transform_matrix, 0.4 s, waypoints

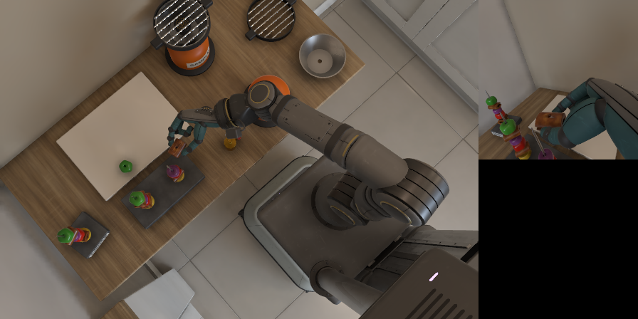R 396 227 209, -19 83 -53, 98 22 0, 12, tips 13 21 104, 13 55 105, 6 38 53. Base. Camera 182 243 1084, 12 -11 -99, -66 -75 0
matrix: -0.121 0.975 -0.185 0.396 0.517 0.221 0.827 0.227 0.847 0.004 -0.531 0.209; gripper: 0.012; thumb: 0.013 0.021 0.104; index: 0.013 0.055 0.105; middle: 0.006 0.038 0.053
base: 0.000 0.000 0.000

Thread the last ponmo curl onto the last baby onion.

matrix: -0.120 0.975 -0.186 0.387 0.517 0.221 0.827 0.265 0.847 0.004 -0.531 0.204; gripper: 0.000; thumb: 0.013 0.032 0.101; index: 0.014 0.044 0.102
